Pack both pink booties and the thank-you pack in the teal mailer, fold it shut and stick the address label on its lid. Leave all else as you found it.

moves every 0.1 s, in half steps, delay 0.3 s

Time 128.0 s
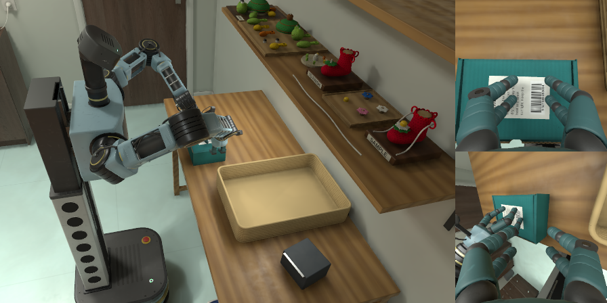C540 R500726532482579559523562425049t519467631i519533631m481533631r481467631e482642441 L492744567544588514530500404040t519528631i519472631m481465631r481529631e421671616

L436422559m500508499
L426420569
L424420573m500503500
L431428568
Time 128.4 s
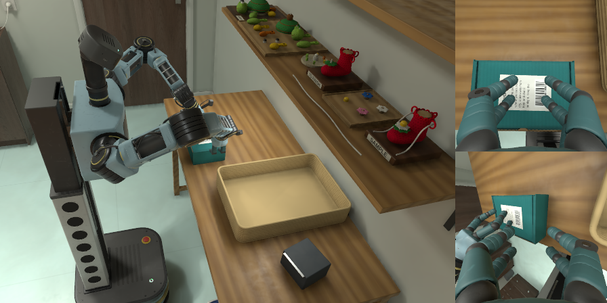C540 R500726532482579559523562425049t519467631i519533631m481533631r481467631e481642441 L488735572545588514529500404040t519528631i519472631m481468631r481526631e410669620

L441440555
L460460536
hold
L491490507
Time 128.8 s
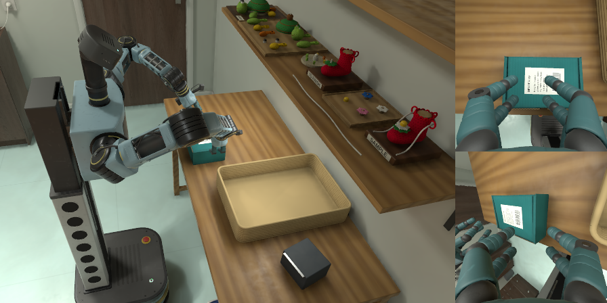C540 R500726532482579559523562425049t519467631i519533631m481533631r481467631e482642441 L477723583545588513529499404040t519528631i519472631m481472631r481527631e390673623

hold
hold
R498498498
hold
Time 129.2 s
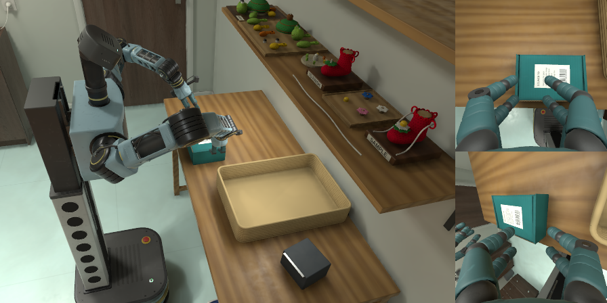C540 R500726532482579559523561425049t519467631i519533631m481533631r481467631e482642441 L474719586545588513529499404040t519528631i519472631m481472631r481527631e386675623

hold
hold
R499498496
hold
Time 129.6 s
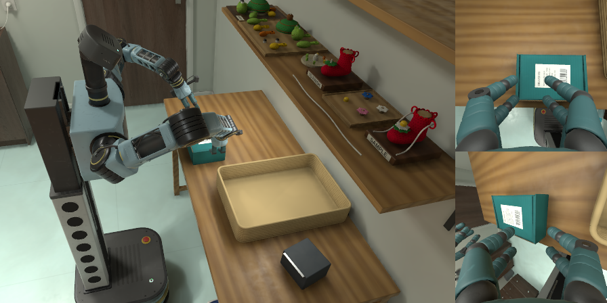C540 R500726532482579559523561425049t519467631i519533631m481533631r481467631e481642441 L473719586545588513529500404040t519528631i519472631m481472631r481527631e386675623

hold
hold
hold
hold
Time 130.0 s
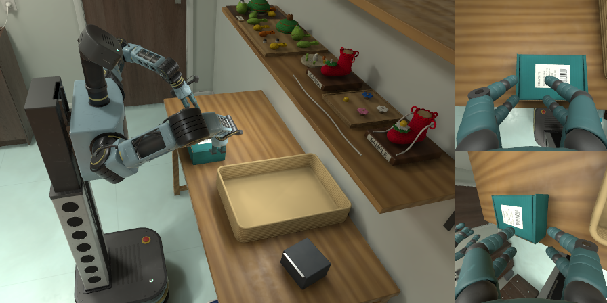C540 R500726532482579559523561425049t519467631i519533631m481533631r481467631e481642441 L473719586545588514529500404040t519528631i519472631m481472631r481527631e386675623

done
